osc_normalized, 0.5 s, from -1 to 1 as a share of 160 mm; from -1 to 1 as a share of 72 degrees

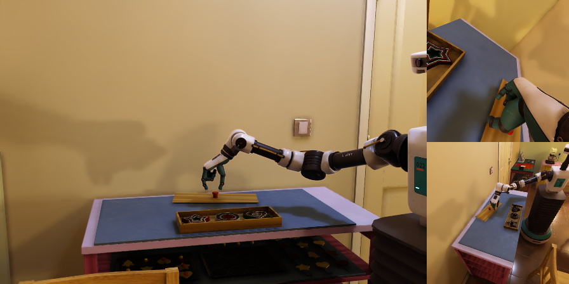R 486 -679 91, 0 0 -100, 94 -34 0, 26, tips 15 17 125, 15 73 125, 6 43 74, -10 40 66, -21 39 60. Base. Camera 1035 830 532, -34 -93 -16, -94 34 0

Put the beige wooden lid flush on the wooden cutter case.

[-0.209, -0.444, -0.136, 0.000, 0.002, 0.000, 0.48, 0.000, -0.006, 0.002, 0.000, 0.030, 0.002, 0.000, 0.000, 0.006, 0.009, -0.001, 0.000, 0.000, 0.005, 0.002, 0.000, 0.000, 0.000]
